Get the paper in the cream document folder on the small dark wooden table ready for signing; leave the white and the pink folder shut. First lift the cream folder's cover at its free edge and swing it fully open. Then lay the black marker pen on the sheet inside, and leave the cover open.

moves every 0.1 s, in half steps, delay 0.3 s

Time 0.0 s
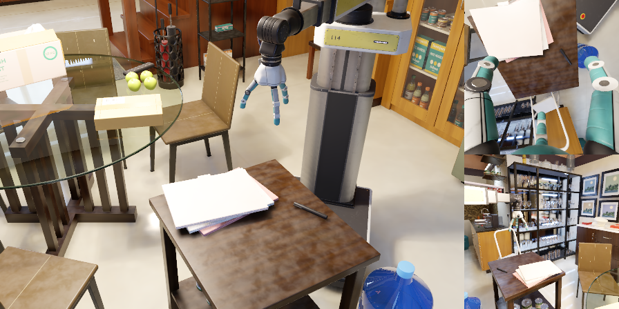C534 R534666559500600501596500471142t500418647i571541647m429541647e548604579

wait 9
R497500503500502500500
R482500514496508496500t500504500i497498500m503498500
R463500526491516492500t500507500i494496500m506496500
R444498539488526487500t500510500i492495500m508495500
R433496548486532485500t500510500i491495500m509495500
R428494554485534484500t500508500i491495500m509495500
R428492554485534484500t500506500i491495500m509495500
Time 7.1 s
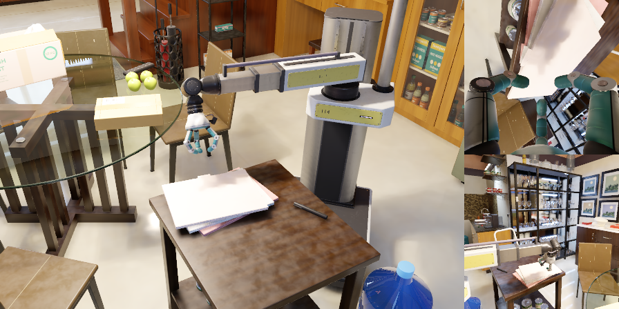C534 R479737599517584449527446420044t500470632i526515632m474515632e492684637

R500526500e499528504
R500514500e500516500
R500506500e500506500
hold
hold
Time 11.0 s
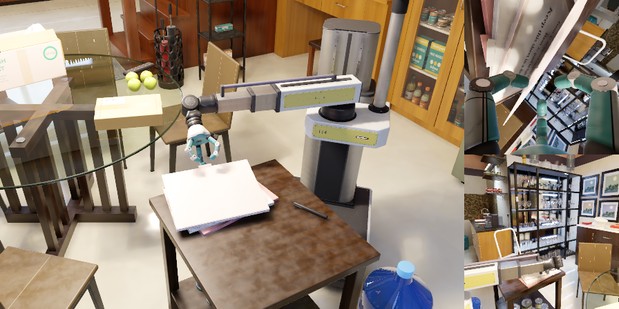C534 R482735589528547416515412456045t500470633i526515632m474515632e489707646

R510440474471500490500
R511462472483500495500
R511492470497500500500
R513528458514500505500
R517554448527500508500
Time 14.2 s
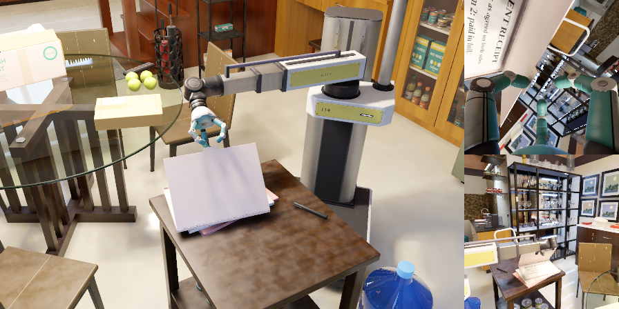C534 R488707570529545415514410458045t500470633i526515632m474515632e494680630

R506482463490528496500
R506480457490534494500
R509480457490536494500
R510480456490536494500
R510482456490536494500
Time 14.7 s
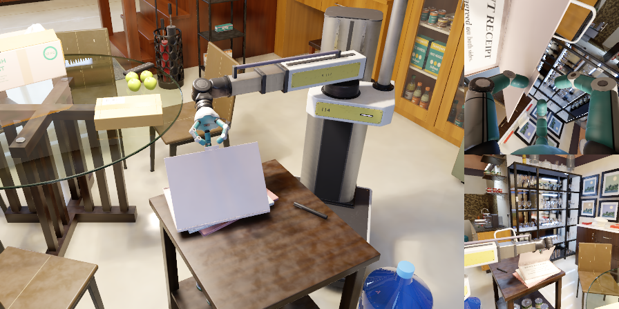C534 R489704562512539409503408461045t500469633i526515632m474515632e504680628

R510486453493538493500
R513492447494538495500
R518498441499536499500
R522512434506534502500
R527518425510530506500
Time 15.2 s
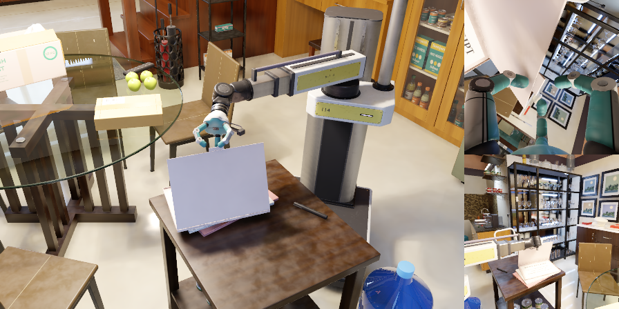C534 R491700549483532407486406470045t500469633i526515632m474515632e523680619

R532514416510524509500
R535510413512520513500
R533512415518514519500
R529516419525508523500
R524522425528504522500
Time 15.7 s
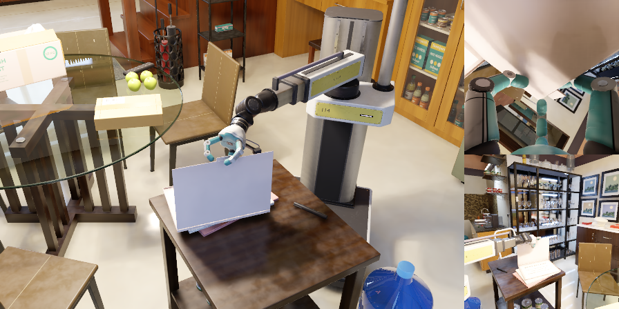C534 R497703529457537417484407466045t500469633i526515632m474515632e541680597

R523526429531500519500
R520528435534498519500
R518526441534498519500
R516526450534498516500
R514528454535498515500
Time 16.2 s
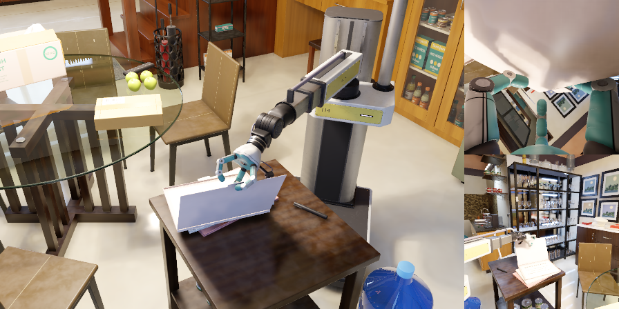C534 R504709509447547430501417444045t500469633i526515633m474515632e551680573

R512528457535496515500
R512528460535494512500
R509528465535494509500
R511528467536492508500
R508528470537492506500
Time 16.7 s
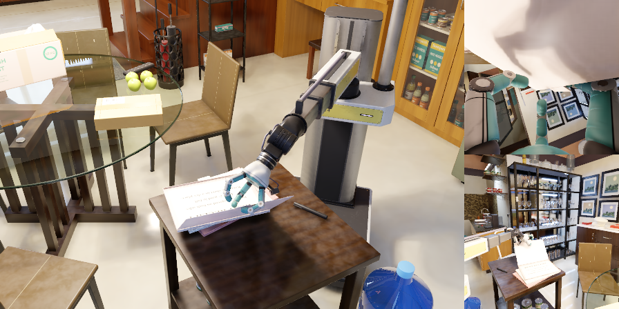C534 R507717497441559445513440421045t500469633i526515633m474515632e555680553

R507528471536492505500
R507528474536492502500
R506528476535492499500
R507530474537492498500
R507528474537492495500
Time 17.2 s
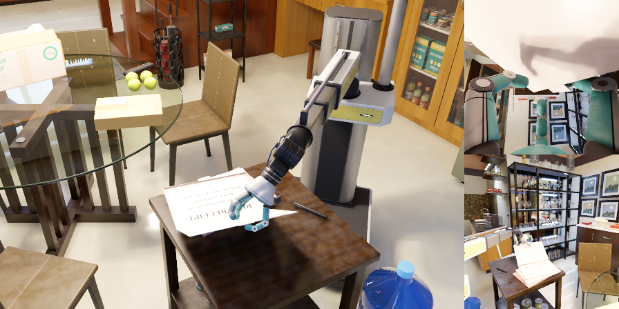C534 R509724490441572463522470407045t500469633i526515633m474515632e556680535

R506526476536492492500
R505524480533494490500
R503520481528496490500
R504512487519498493500
R502506494511498497500
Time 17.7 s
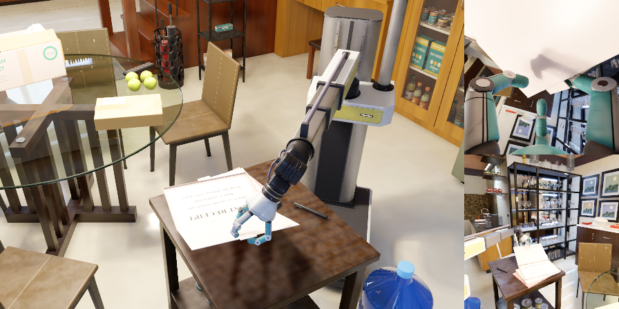C534 R511731484447583484528500404045t500469633i526515633m474515632e554680517

hold
R500500500500500500500i500499500
hold
R500502500
R500514500e500514500
R500532500i499500500e499532501
R500546500e497542500
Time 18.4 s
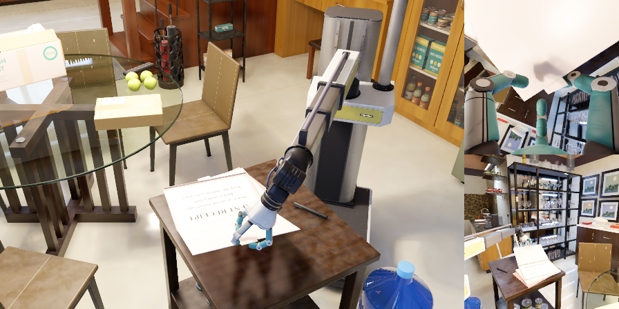C534 R512733483450586492530508405045t500469633i527515633m474515632e552680511

R500552500e496546499
R500550500e497546500
R500540500e501542501
R500524500e501526501
hold
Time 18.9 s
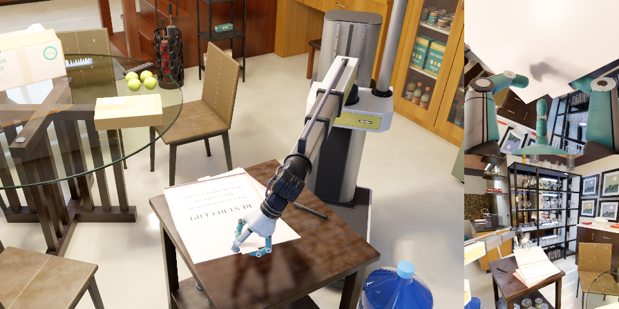C534 R512743483450586492530508405045t500469633i526515633m474515632e552691510

hold
hold
hold
R504500487m501499500
R508500473t500499500i499499499
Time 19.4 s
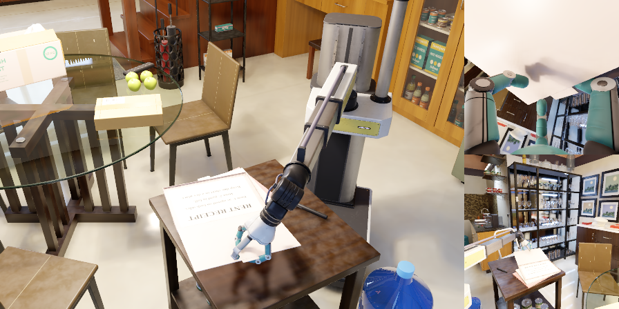C534 R512747483450586492530508405045t500469633i526515633m474515632e552694510

R512500460t500503499i494496497m506496497
R516498455t500509496i487492493m512493493
R532496467499504504500t500514494i482490489m517490489
R553492486499510507500t500499501i504503503m495503503
R573490509498514509500i510506506
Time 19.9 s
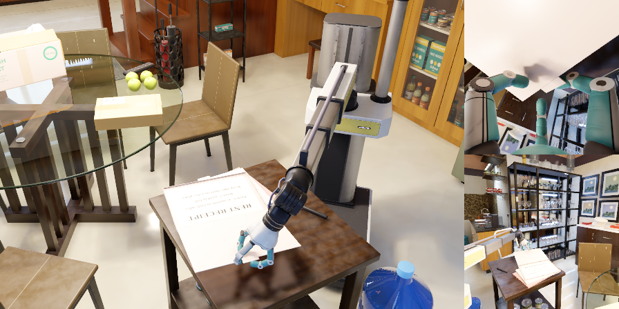C534 R514747475450586492530508405033t500473631i520512630m480512630e554694503

R584492526498516506500
R589496539497518503500
R587498543496520502500
R586502547496520499500
R584504553496520496500
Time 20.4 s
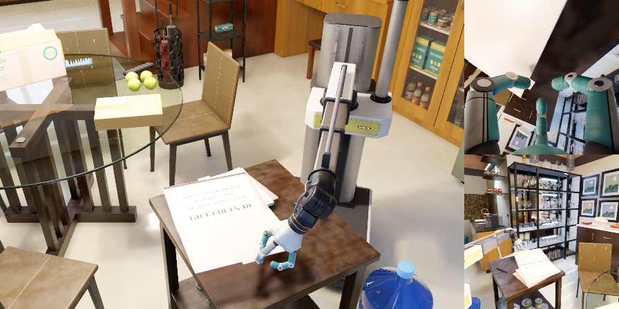C534 R533745478444583497517508402040t500472632i524514632m476514632e574694504

R578508559495522493500
R573512565495522490500
R564516573494522486500
R554518578493524483500
R544520582493526481500
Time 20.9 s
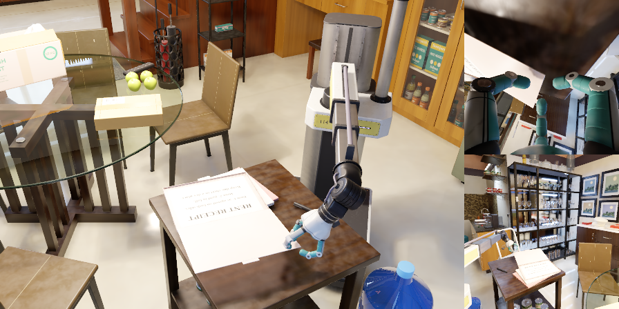C534 R555746493448585503498503400041t500472632i524514632m475514632e592694515

R538520587492526479500
R529518590490526478500
R525516589492526476500
R519516587490524475500
R519514587490524475500
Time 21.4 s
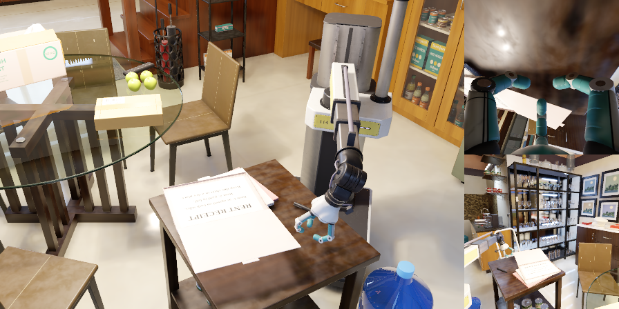C534 R567752516464593507475497403041t500472632i524514632m475514632e594694536

R518510588492526476500
R516508587492526476500
R514506587492524476500
R513504584492522476500
R509502562493518483500
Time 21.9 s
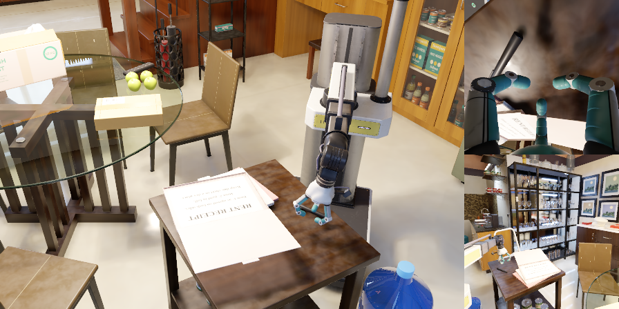C534 R573755539487599504452497412041t500472632i524514632m475514632e588694561

R505500537498512490500
R504500514
hold
hold
hold
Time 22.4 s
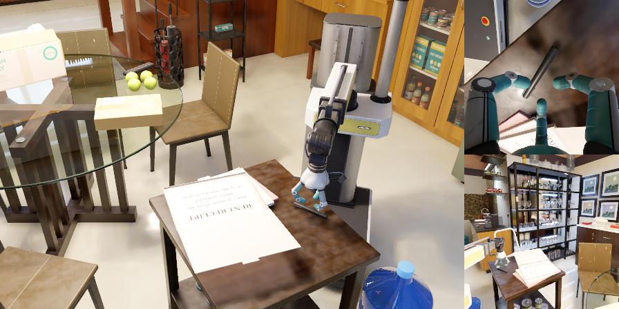C534 R576756553500600500440500420041t500472632i524514632m475514632e584694576

R499504501
R499516501499500499500e499518504
R500534500e500532503
R500546500e500544500
R500548500e501546499
R500538500e501538499
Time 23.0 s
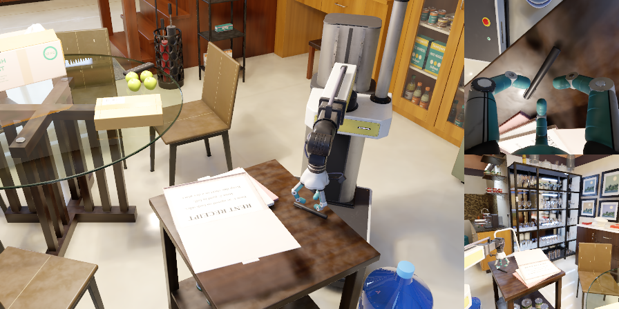C534 R576758553500600500440500420041t500472632i524514632m475514632e584698577

R500522500e501522499
hold
hold
Rt500501500
Rt500505500i497498500m503498500
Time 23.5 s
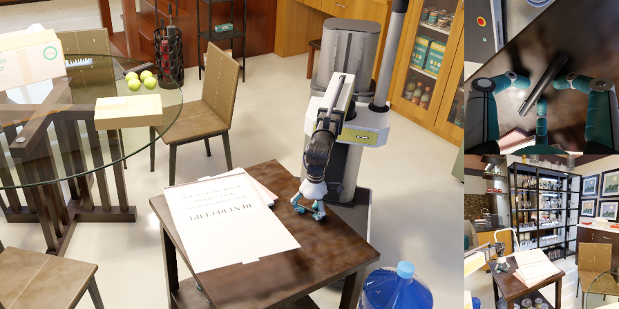C534 R576767553500600500440500420041t500472632i524514632m475514632e584706577

Rt500508500i494496500m506496500
Rt500510500i492495500m509495500
Rt500509500i491495500m510495500
Rt500508500i491495500m510495500
Rt500497499i499499498m501499498
Rt500499497i498497496m502497496
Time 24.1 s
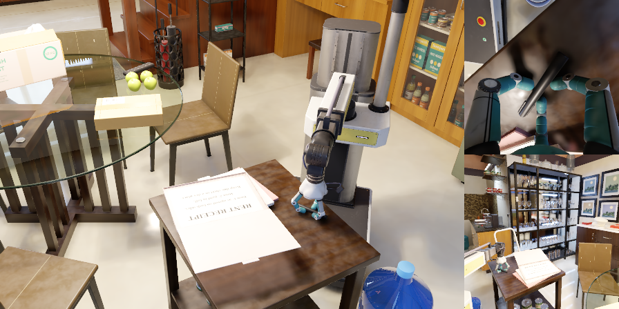C534 R576767553500600500440500420024t500481632i518510633m482511633e584706577

Rt500503495i495495494m504495494
Rt500504497
Rt500506498i493496497m506496497
Ri496496499
Rt500507498i496496498m505496498
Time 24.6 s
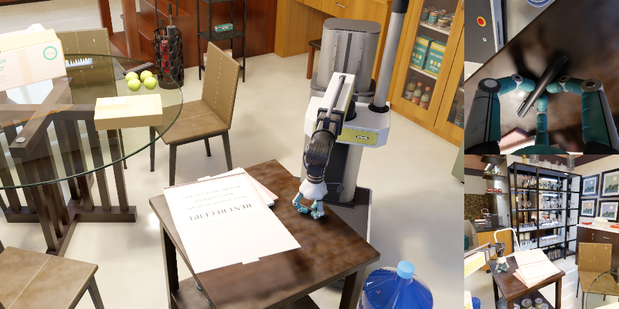C534 R576767553500600500440500420017t500481631i513508630m487508630e584706577

Rt500507497i496496497
R500494500
R500480500e501480499
R500462500e501466499
R500452500e501456499
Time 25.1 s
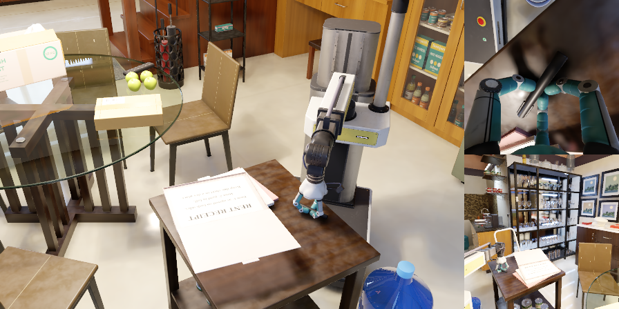C534 R576767553500600500440500420014t500482632i510508630m490508630e584705577

R500450500e500454500
R500456500e500456500
R500470500e500470500
hold
hold
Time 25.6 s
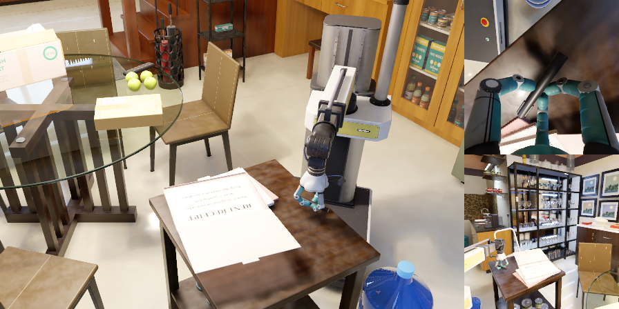C534 R576757553500600500440500420013t500482632i510508630m490508630e584694577

hold
hold
R475500504
R447498509
R420500512
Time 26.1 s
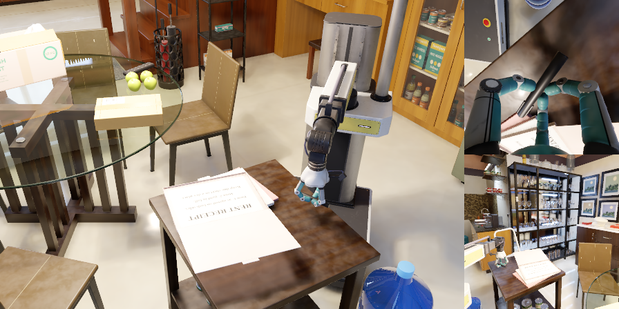C534 R576754553500600500440500420013t500482632i510508630m490508630e584693577

R407500514
R399500514
R398498516500500503500
R398500516
R400500516
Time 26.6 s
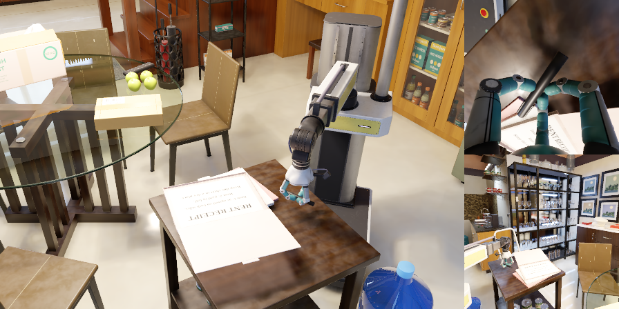C534 R558754556501600500440500420013t500482632i510508630m490508630e567693578

R400500516
R400500516
R398500516
R398500516
R400500516
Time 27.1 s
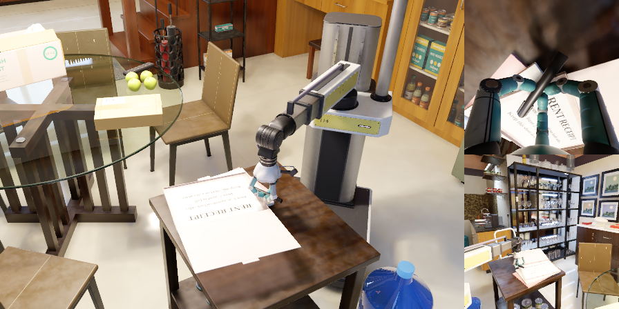C534 R531754560500600500440500420013t500482632i510508630m490508630e543693580

R403500515
R416500513
R435500509
R466500505
R487500502
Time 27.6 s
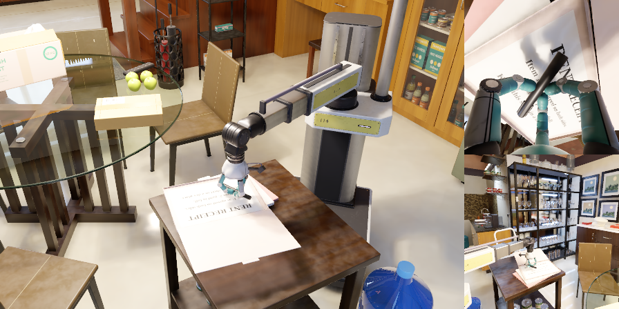C534 R502754565500600500440500420013t500482632i510508630m490508630e520693582

hold
hold
R501504499
R501516499e501518499
R500530500e501530499
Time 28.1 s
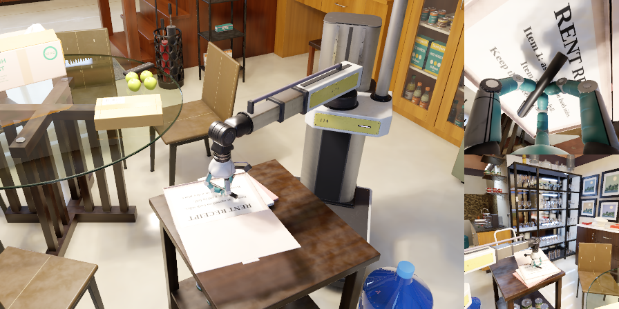C534 R498754565500600500440500420013t500482632i510508630m490508630e516693582

R500534500e500534500
R500522500e500524500
hold
hold
hold
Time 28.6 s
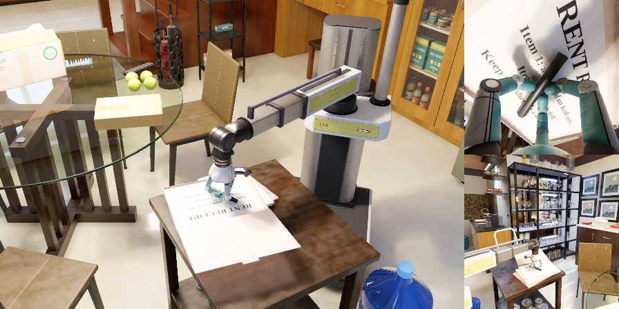C534 R498760565500600500440500420013t500482632i510508630m490508630e516699582

hold
Rm504496497
Rt500503498i501498499m500498499
Rt500496500i509502502m492503502
Rt500491502i514506503m486506503
Rt500490502i514506503m486506503
Rt500494500m491504501
Ri503502500m497501500
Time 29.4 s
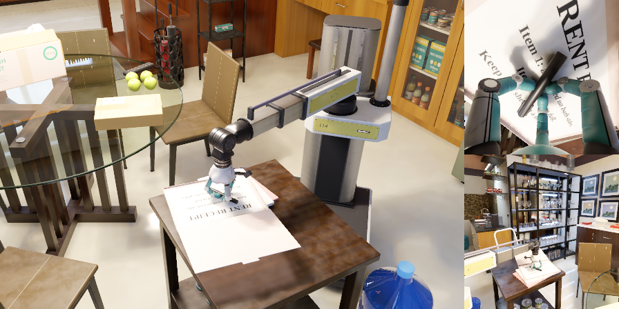C534 R498760565500600500440500420025t500477633i517510631m484511632e516699582

Rt500500499i501500500
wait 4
R500498500
R500488500e500488500
R500472500e500472500
R501456501e500460500
